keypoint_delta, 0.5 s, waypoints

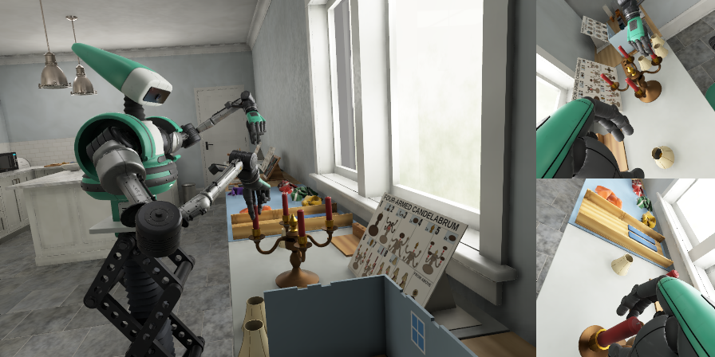R -67 284 1091, 1 100 6, 23 -6 97, 34, tips 15 23 124, 24 72 126, 6 71 125, -10 41 64, -22 39 56. L -68 73 1553, 0 100 0, -32 0 95, 41, tips 15 -19 124, 24 -75 126, 6 -75 125, -10 -40 66, -21 -39 60. Base. Camera 538, -1 16 99, 100 8 0

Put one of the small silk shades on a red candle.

R500474499499501496501501505t500500500i500500500m500500500r500500502l500500502 L512535491495501503505500497t500502500i500499500m500499500r500500499l500500500 B500500500
